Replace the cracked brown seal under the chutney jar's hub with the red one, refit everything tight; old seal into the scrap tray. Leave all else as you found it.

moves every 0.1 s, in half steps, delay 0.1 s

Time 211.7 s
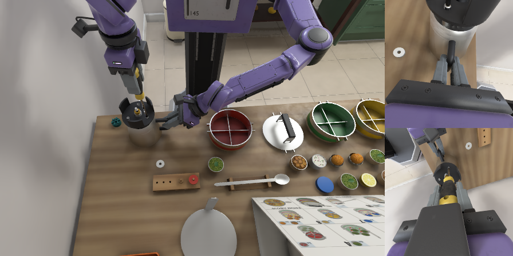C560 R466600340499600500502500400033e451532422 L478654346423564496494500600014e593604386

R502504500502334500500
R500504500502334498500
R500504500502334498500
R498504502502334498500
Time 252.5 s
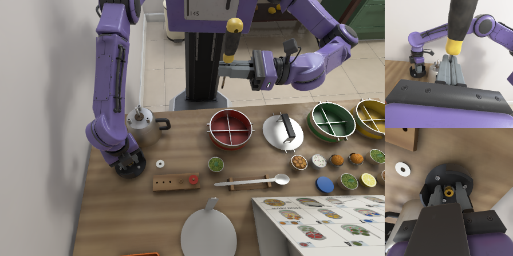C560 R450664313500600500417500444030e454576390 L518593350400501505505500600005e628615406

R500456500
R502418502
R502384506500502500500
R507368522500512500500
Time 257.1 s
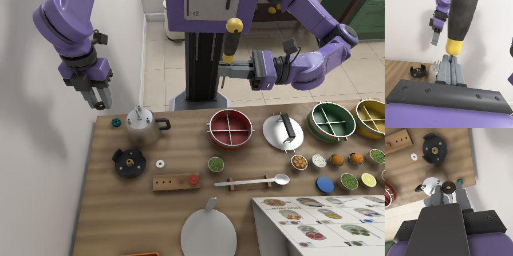C560 R439612334497599486400498505029e459533420 L518593350400501504504500600005e628615406

R498498500
hold
hold
B501500504
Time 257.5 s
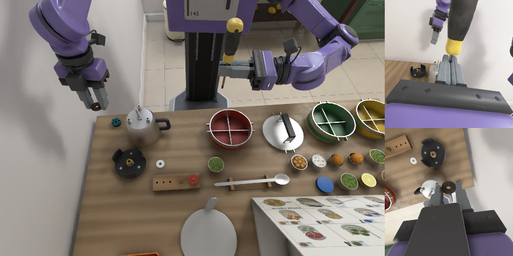C560 R438612333496599485400497506029e459533420 L518593350400501504504500600005e628615406

B505500515
B511500532
R506500496 L506500498 B516501549
B521501562
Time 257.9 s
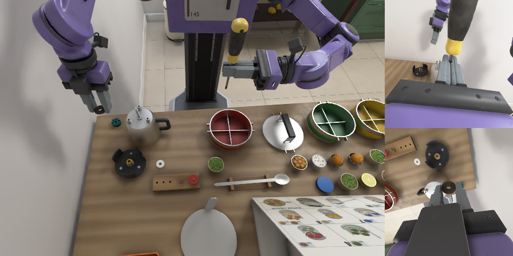C560 R443611329497599484400497502029e461533416 L522593349400501501501500600005e631615408

B524501570
R504500500 L504500500 B525502573
R502500500 B524502574
B522502568
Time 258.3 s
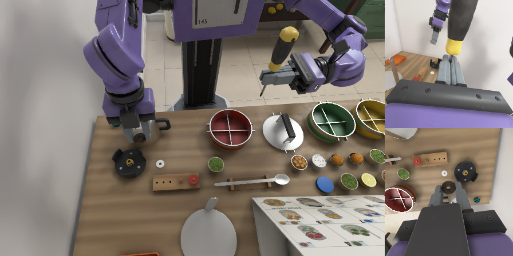C560 R474612307499599484402497483029e474533397 L548593342402501482482500598005e643615422

B519501556
R498500502 B515501544
R494500502 B510500529
L494498502
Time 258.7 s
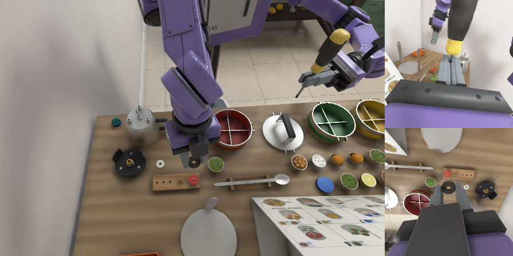C560 R504612294502599484406496467029e488533382 L571593340406501465465500594005e650615435

R492498504 L492498502
hold
hold
hold
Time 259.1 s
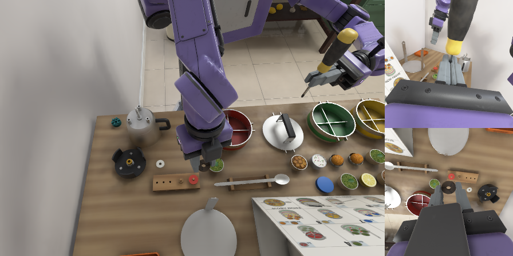C560 R507612293503599484407497465029e490533380 L573593340407501463463500593005e651615437

R502500498
hold
hold
R496502498
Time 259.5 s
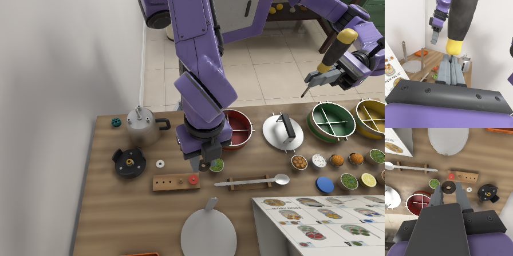C560 R507612293502599484407497465029e490533381 L573593340407501463463500593005e651615437

R483516477496504498500
R466534453490510498500
R445556424484516495500
R430572401480520495500
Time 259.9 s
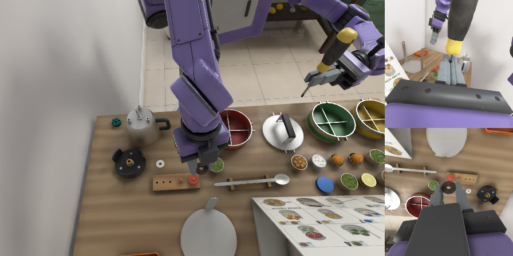C560 R505613290503598483406497466029e489534378 L573593341407501463463500593005e651615437

R418580389476522495500
R414584383474524495500
R412586383474524495500
R410586383474524495500
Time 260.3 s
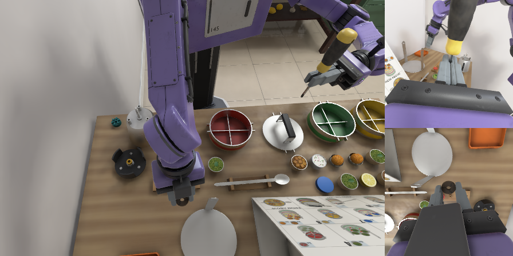C560 R494625274503596472403497478029e486542367 L573593340407501463463500593005e651615437

R410584383474524495500
R410584383474524495500
R412582385474524495500
R416578389476522495500
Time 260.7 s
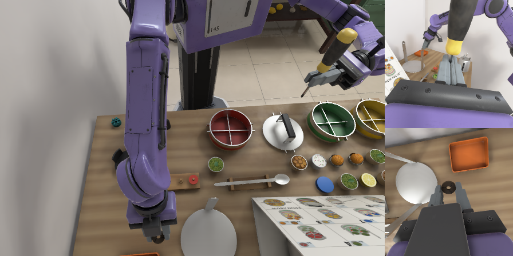C560 R480639255501591460400497491029e481556355 L573593340407501463463500593005e651615437

R429566405478518495500
R445552428482514497500
R466530455488510498500
hold
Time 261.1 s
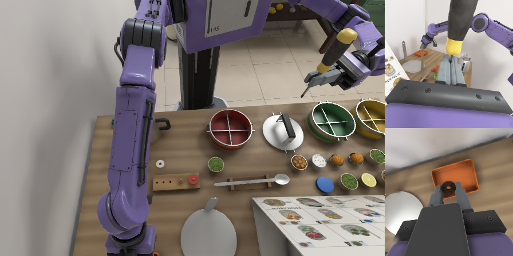C560 R468651240499586450400500502029e475575346 L573593340407501463463500593005e651615437

hold
hold
R500500500
hold
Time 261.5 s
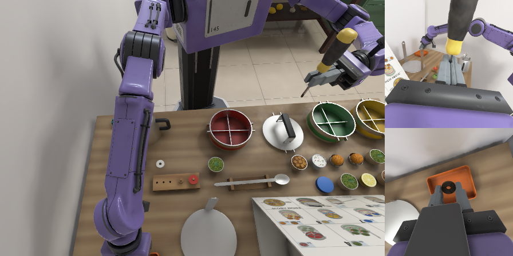C560 R466652237498585447400500504029e474579345 L573593340407501463463500593005e651615437

R498508502
R492522504
R492538504
R492554502
R496558500
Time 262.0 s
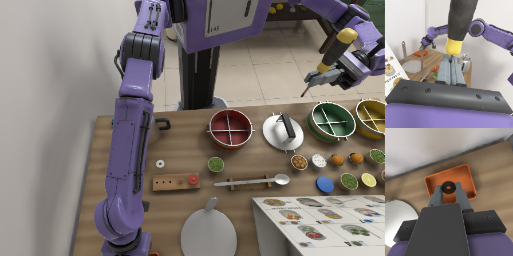C560 R465655237498585447400500504029e473581345 L573593340407501463463500593005e651615437

R498556502
R500540500
hold
hold
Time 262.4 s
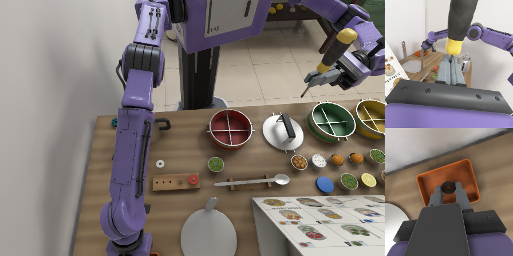C560 R465664237498585447400500504029e473587344 L573593340407501463463500593005e651615437

hold
R500500502
hold
hold
hold
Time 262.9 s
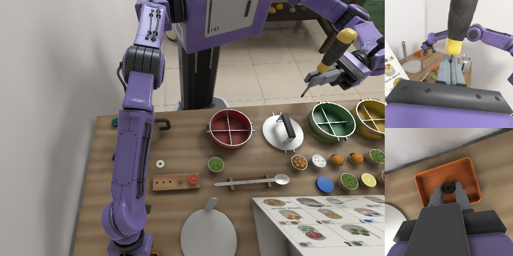C560 R465665237498585447400500504029e473588344 L573593340407501463463500593005e651615437

R500500500500500500510
hold
hold
hold
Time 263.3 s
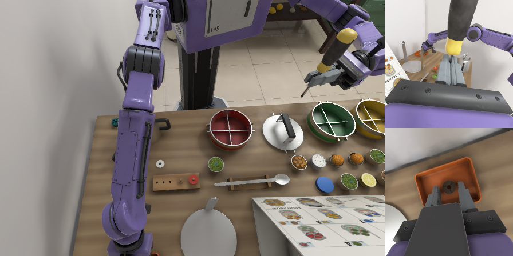C560 R465665237498585447400500504039e473588344 L573593340407501463463500593005e651615437

R500494502
R500470506
R502440512
R505416522500496500500
R515410535500494500500
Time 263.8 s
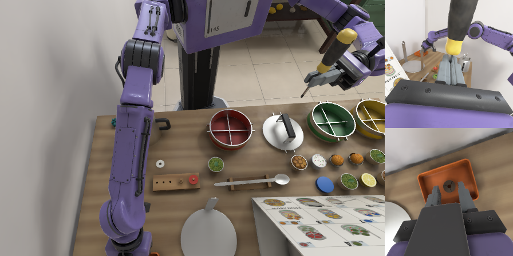C560 R465660238498585447400500504039e473584345 L573593340407501463463500593005e651615437

R532432555502486502500
R549460576506478502500
R568486599508468502500
R584498617510460502500
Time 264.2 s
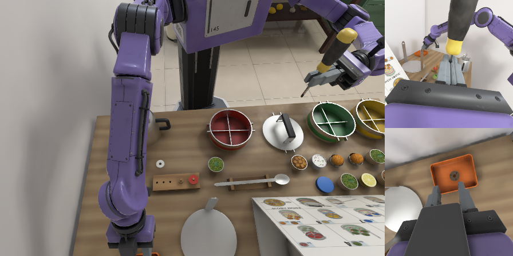C560 R470649247501585448400500496039e474566349 L573593340407501463463500593005e651615437

R593504629510456502500
R597506636510454502500e498420554
R597506636510454502500e498430552
R595508636510456502500e498440548
